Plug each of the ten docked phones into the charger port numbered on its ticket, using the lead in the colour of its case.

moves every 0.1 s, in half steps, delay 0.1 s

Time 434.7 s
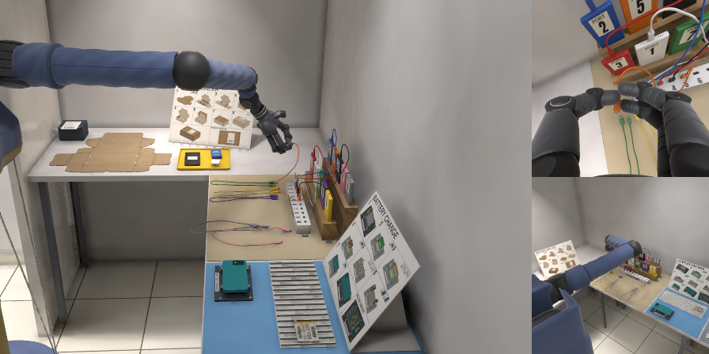C525 R533704770565575517485534407000t500488658i515506658m485511660e448601655

R555458456476472442500
R551460457479478446500
R550462459483482448500
R556462458485488448500
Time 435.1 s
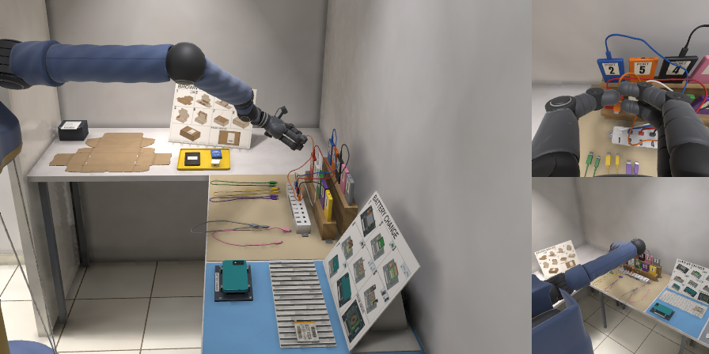C525 R546695761586546522518514403000t500488658i515506658m485511660e445593647

R560464461486492450500
R566470466487494454500
R577484477491494463500
R582498488496496474500
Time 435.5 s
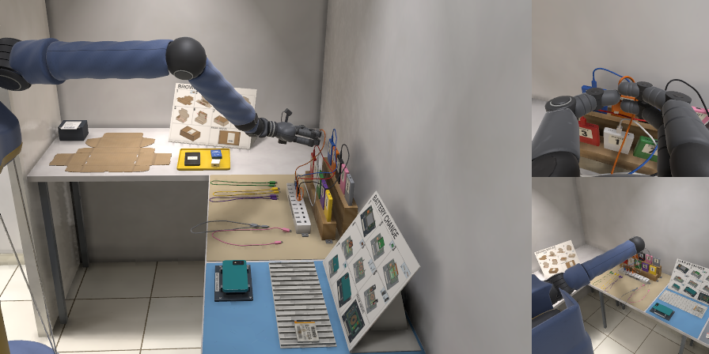C525 R560687753595517524526494404000t500488658i515506658m485511660e446591650

R568506500
R546506503
R521500501
hold
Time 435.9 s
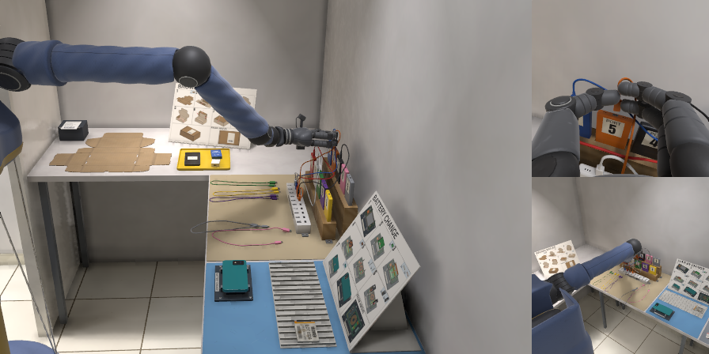C525 R575688753596507526527489404000t500488659i515506658m485511660e448599657

hold
hold
hold
hold
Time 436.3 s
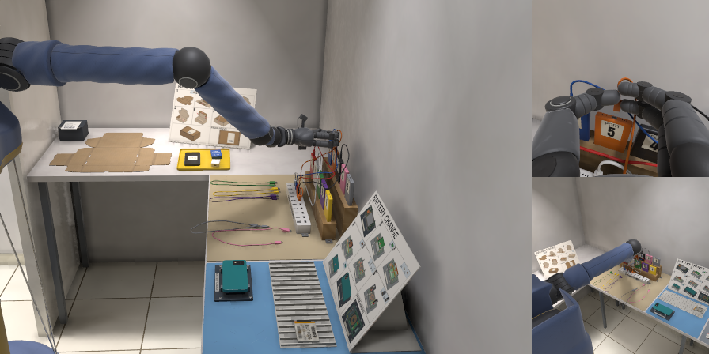C525 R576688753596507526527490404000t500488659i515506658m485511660e448599658

R498498500
R498498500
hold
hold
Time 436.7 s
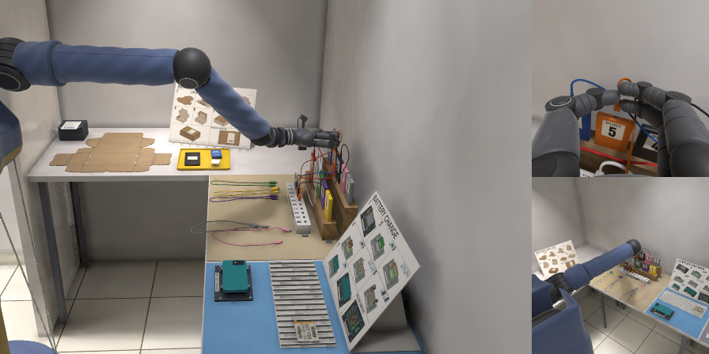C525 R576688753596507526527490404000t500488659i515506658m485511660e448600658

hold
R498498499501504498500
R498504499501512496500
R498508500501516494500
R498508500501512496500
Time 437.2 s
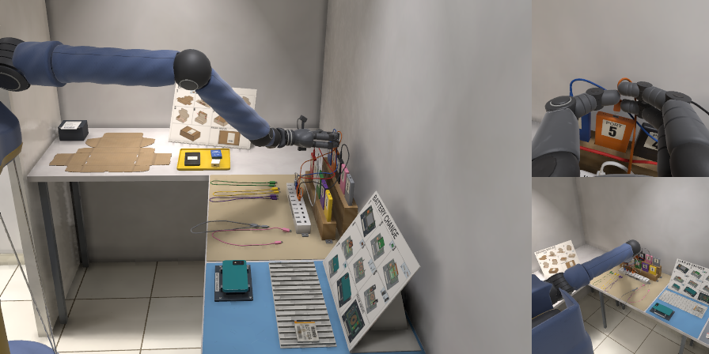C525 R576689753597506522523490403000t500488659i515506658m485511660e448602660

R498506499
R499502496
R499502496
R498502499
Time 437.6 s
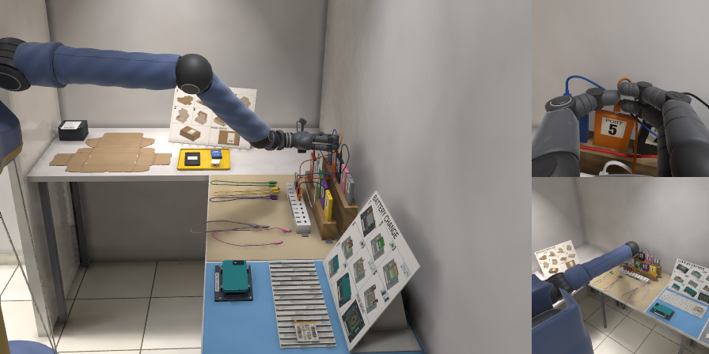C525 R577691753598504517517490402000t500488659i515506658m485511660e449605662

R496506499
R496508499
R496510499
R496514499
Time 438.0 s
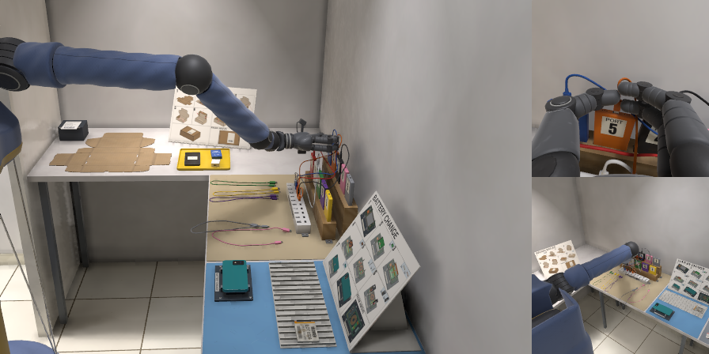C525 R577692753598503517517490402000t500488659i515505658m485511661e449606663

R496516499
R496518499
R498518499
R496518499
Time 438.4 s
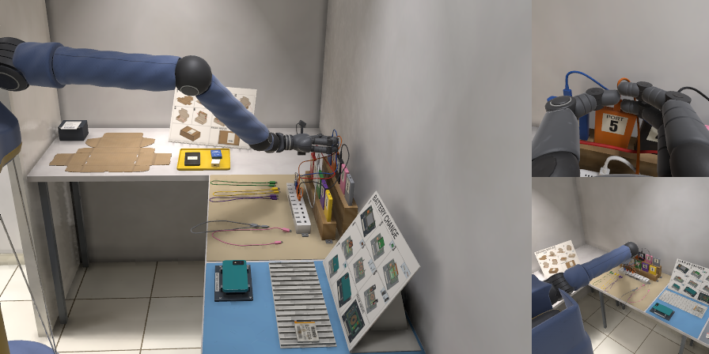C525 R577694753598503517517490402000t500488659i515505658m485511661e449607664

R496496499
R498496499
hold
hold
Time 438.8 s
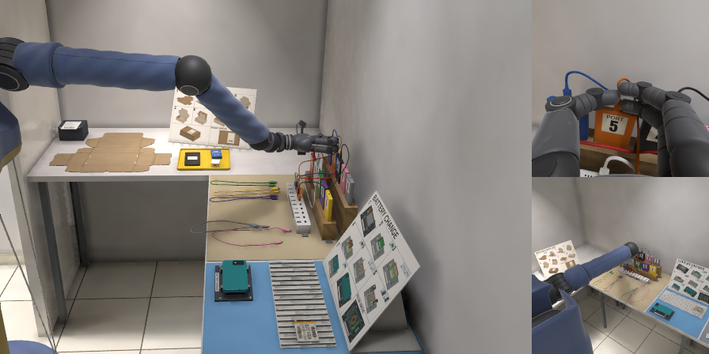C525 R576693753598504517517490402000t500488659i515505658m485511661e449607664

hold
hold
R498494499
hold
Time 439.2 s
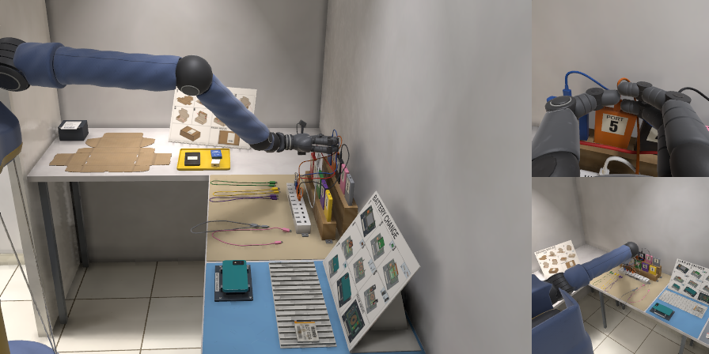C525 R577693753598504517517490402000t500488659i515505658m485511661e449607663

hold
hold
Ri500498499
Rt500502497i500503500m500497497
Rt500494500i500511501m500505499
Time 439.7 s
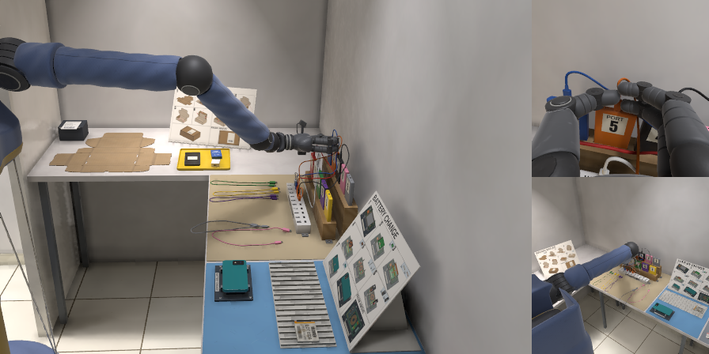C525 R577693753598504517517490402000t500488659i515505658m485511661e449606663

Rt500490502i500515502m500509500
Rt500490501m500510501
Rt500495500m500506501
Rm500502500
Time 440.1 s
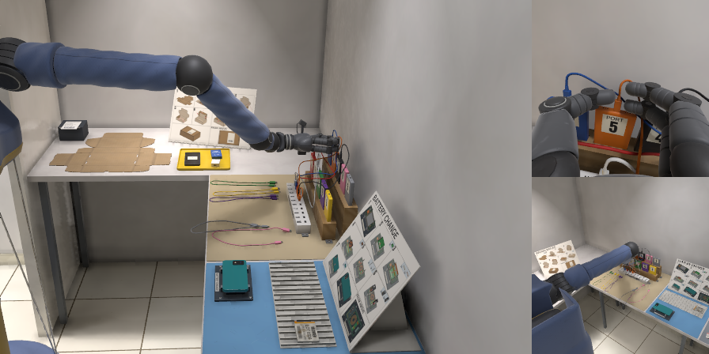C525 R577693753598504517517490402016t500480659i515518660m485518660e449606663

hold
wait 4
R491496496
R478496495
R463496492
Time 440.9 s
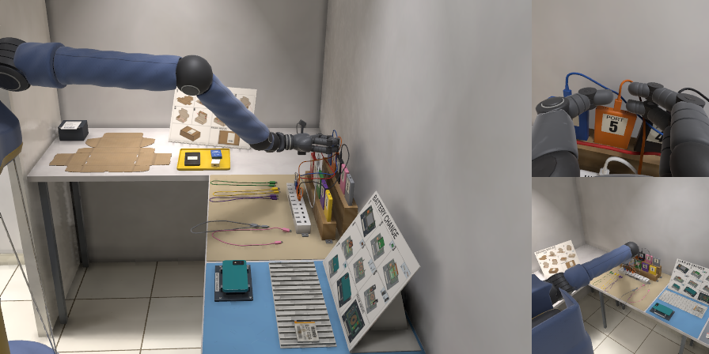C525 R576693753598504517517490402020t500478659i515521660m485520660e449606663

R446494490
R436490491499500504500
R434488491498500519500
R434486489498500533500
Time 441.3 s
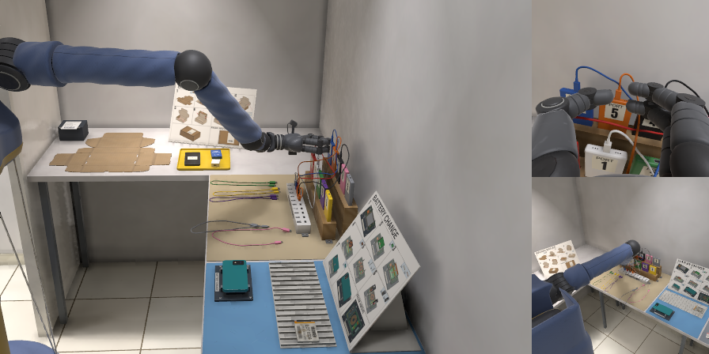C525 R566693751598505517518489402020t500478659i515521660m485520660e448601659

R434484489500502541500
R438486490503504545500e484472444
R445490493506506548500e488494451
R447494494508508550500e492498469
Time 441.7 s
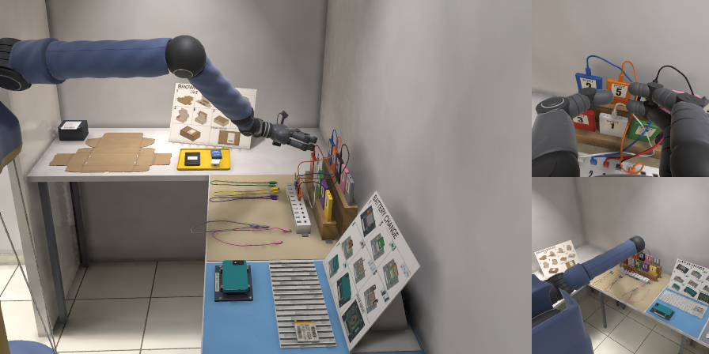C525 R552692750594531517519494402020t500478659i515521660m485520660e445589647

R450494496508510550500e497498486
R449500500510514551500
R446512513519526559500
R443526526527540568500
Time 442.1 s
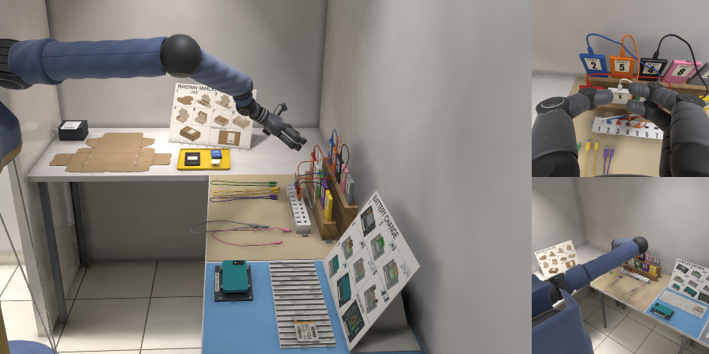C525 R541693749578560514513506401020t500478659i515521660m485520660e443588640

R444536534532556571500
R448542539533572568500
R450544541531586560500
R454542538527594553500
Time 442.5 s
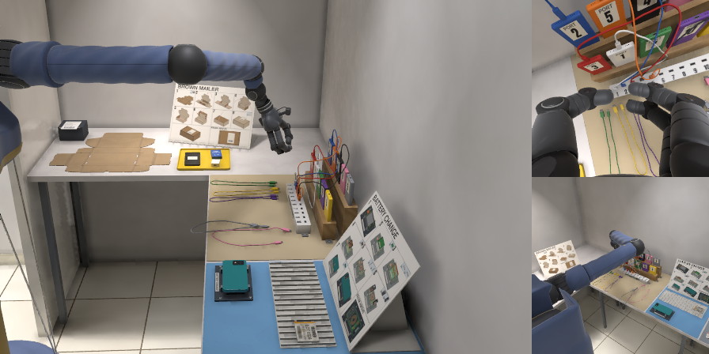C525 R529701755545589508467525409020t500478659i515521660m485520660e447597652

R455538536523598542500
R457536533516600533500
R460536528513598528500
R463534527510596522500
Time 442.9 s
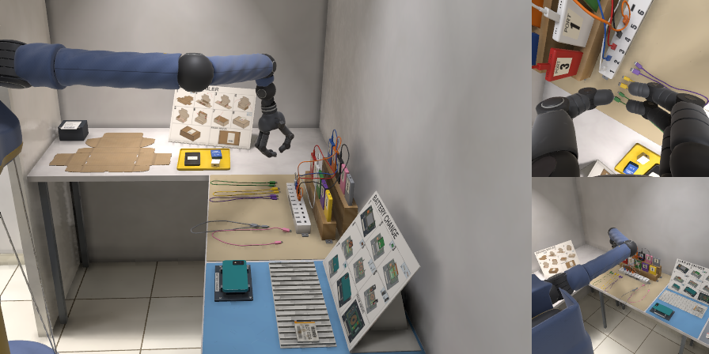C525 R519711763518598502410517461020t500478659i515521660m485520660e449606669

R467536525506596517500
R470540522503594514500
R475542516503594512500
R481544513502594508500
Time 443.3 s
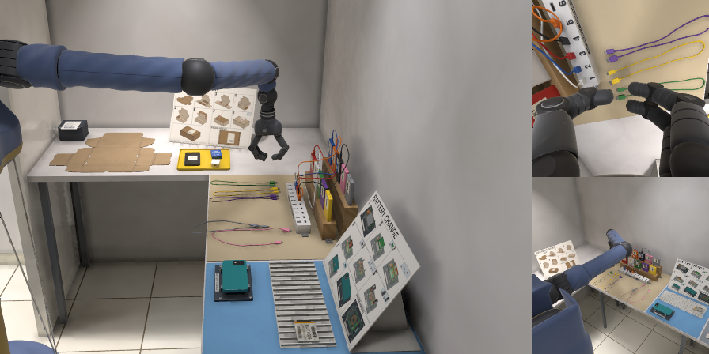C525 R511720769505600500405504532020t500478659i515521660m485520660e449612679

R483550508501594504500e499524537
R487558505501594504500
R493564504502592501500
R495570497500566500500
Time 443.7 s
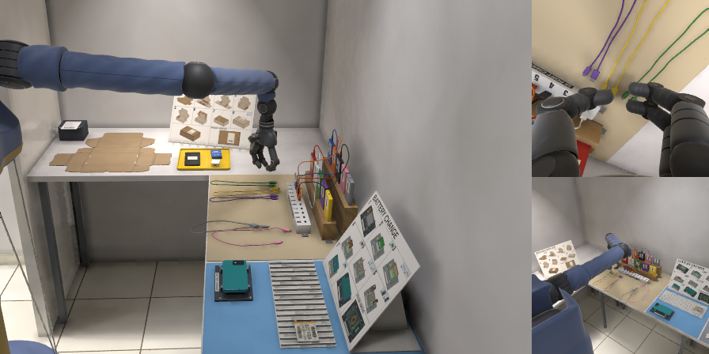C525 R508732772500600499450500586020t500478659i515521660m485520660e449617685

R497568497500528500500
R498546499
hold
hold
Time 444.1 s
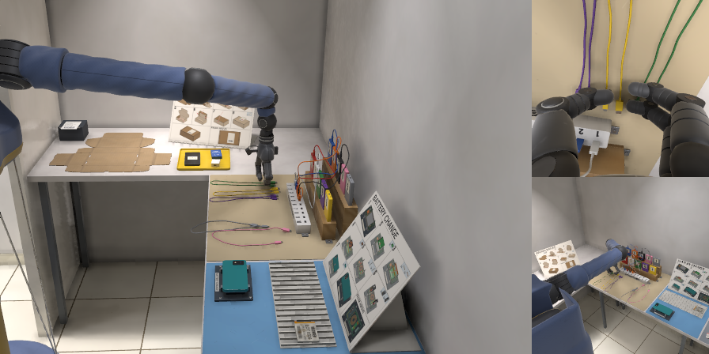C525 R508747772499600499478501598020t500478659i515521660m485520660e448622689

R495494497
hold
hold
R495496497
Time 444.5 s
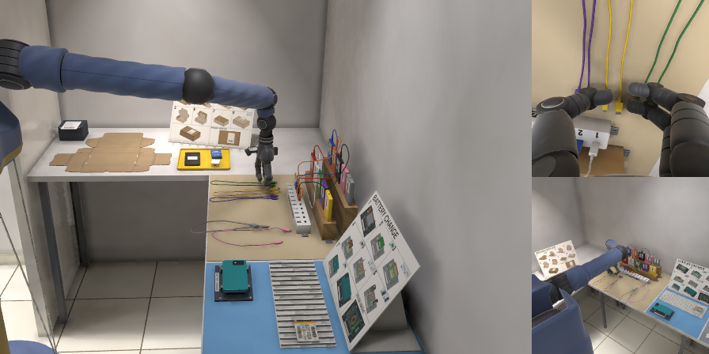C525 R508747771499600499477500597020t500478659i515521660m485520660e448622688

hold
hold
hold
R508494506511528510500
